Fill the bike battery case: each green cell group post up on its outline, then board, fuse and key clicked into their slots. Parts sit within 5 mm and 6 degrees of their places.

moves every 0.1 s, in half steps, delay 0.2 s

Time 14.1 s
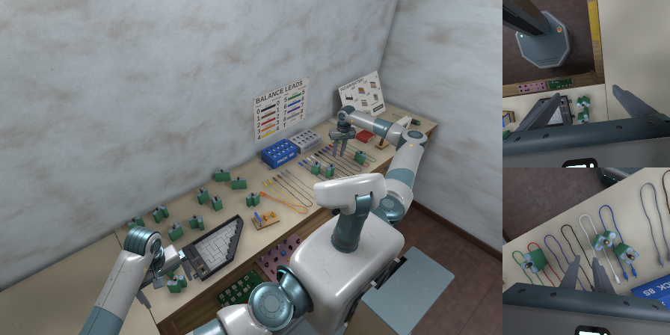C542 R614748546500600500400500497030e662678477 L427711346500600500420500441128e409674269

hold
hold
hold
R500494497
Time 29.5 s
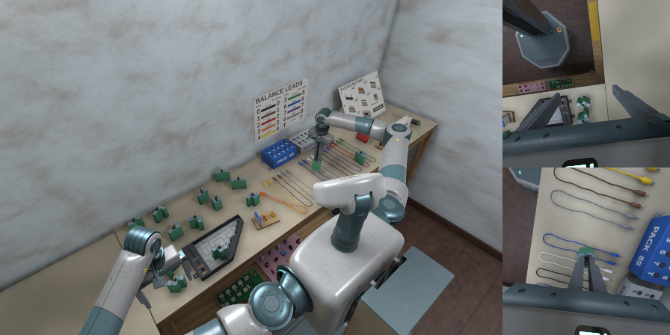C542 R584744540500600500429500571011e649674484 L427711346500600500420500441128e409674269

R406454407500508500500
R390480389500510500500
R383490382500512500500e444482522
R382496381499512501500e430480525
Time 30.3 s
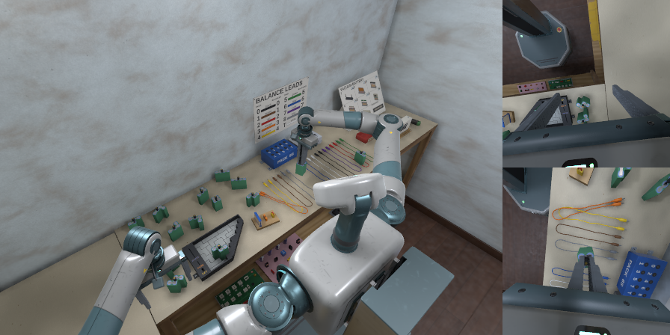C542 R554729511500600501437500577011e636665489 L427711346500600500420500441128e409674269

R381498378499510501500
R381498378500510500500
R381498378499512501500
R380498379499512501500e351476498
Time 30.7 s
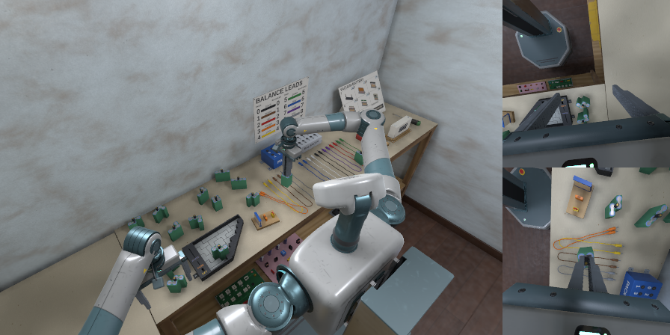C542 R536729493500600500442500581011e618661493 L427711346500600500420500441128e409674269

R382498381499512501500
R382496381499512501500
R382496381499512501500
R382498381500512503500
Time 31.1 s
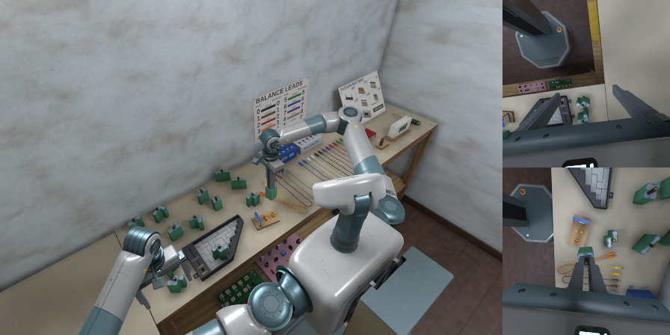C542 R512729470500600500448500585011e594657493 L427711346500600500420500441128e409674269

R383498379501510501500e348486451
R384498381501510501500e348486440
R384496381500512500500e352488430
R383496382499512501500e359494422
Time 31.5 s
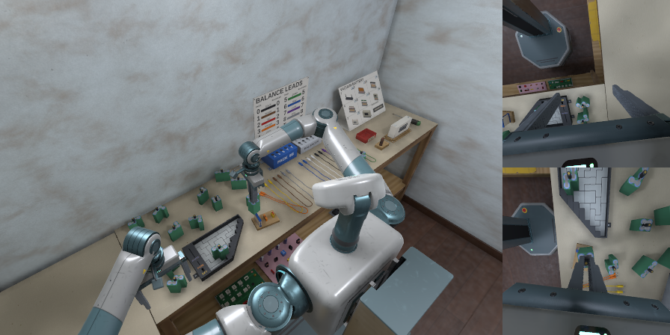C542 R494729453500600500454500589011e567654488 L427712346500600500420500440128e409674269

R386498385500512503500e367498417
R399498397500510503500e386504420
R419498416500508503500e411502431
R449504446
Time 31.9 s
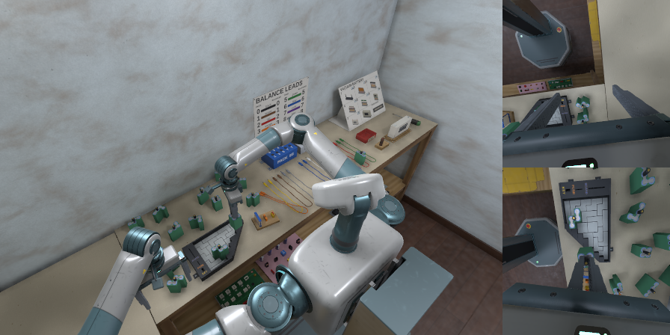C542 R471729430501600500460500592011e542652475 L427712346500600500420500440128e409674269

R474514473
R493524490
R500530497
R501522499
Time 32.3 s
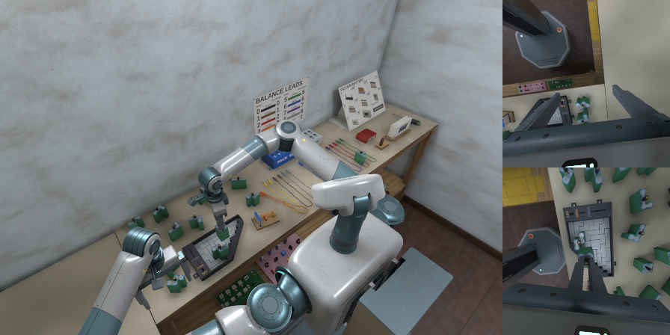C542 R460730419500600500464500593011e530653466 L427712346500600500420500441128e408674269

R501512499
R503502500
hold
hold
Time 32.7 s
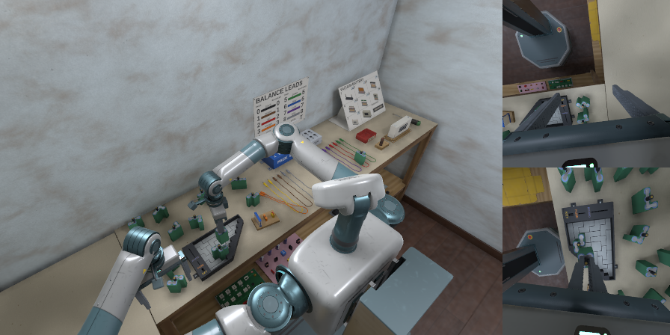C542 R459734419500600500464500593011e529656466 L427712346500600500420500441128e408674269

hold
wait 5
R506496500
hold
hold
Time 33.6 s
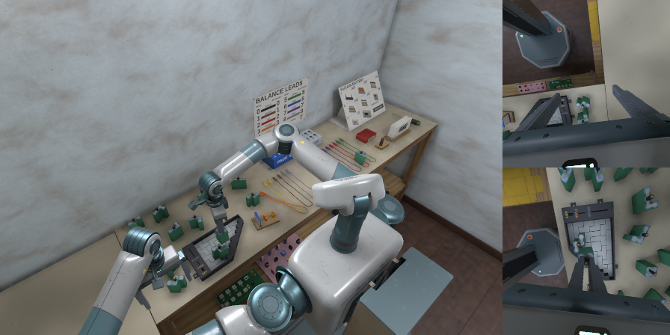C542 R459735419500600500464500593011e530656466 L427712346500600500420500441128e409674269

R504498501
hold
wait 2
R501508499
R499520499
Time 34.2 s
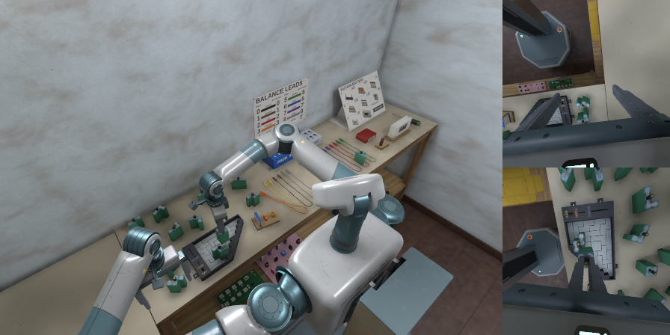C542 R460735419500600500464500593011e530656466 L427712346500600500420500441128e409674269

R499540499
R500554500
R501566499
R503570500
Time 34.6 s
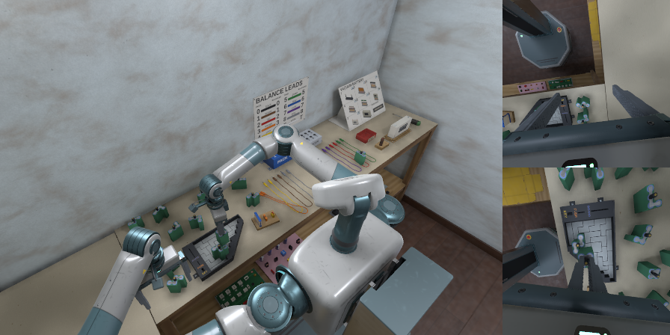C542 R459738419500600500464500593011e529658466 L427712346500600500420500441128e409674269

R504562498
R504548498
R504528498
R503512500
